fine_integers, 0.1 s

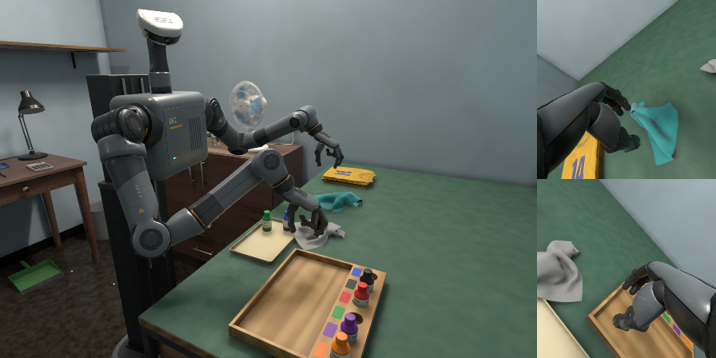R 539 -67 112, 0 -1 -100, 99 15 0, 50, tips 17 14 124, 27 80 124, 6 80 125, -13 40 67. L 520 417 170, 0 0 -100, -100 0 0, 50, tips 17 -13 123, 27 -80 125, 6 -80 124, -13 -40 66. Base. Camera 706 -849 536, -32 89 -33, 94 33 0
53913,-6657,11172,20475,23710,-41,4986,1659,1352,12359,2654,7968,12439,560,8007,12475,-1312,4044,6673,52011,41679,16955,-22176,22247,-35,5038,1705,-1327,12350,2658,-8013,12453,560,-8017,12441,-1308,-3990,6636,0,0,0

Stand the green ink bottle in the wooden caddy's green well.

49874,-3028,11098,20180,23975,-86,4961,1671,1291,12361,2609,7937,12440,560,7997,12472,-1314,4044,6684,52020,41669,16947,-22175,22245,-53,5082,1713,-1295,12363,2655,-7986,12465,560,-7994,12453,-1306,-3991,6626,1,-1,2
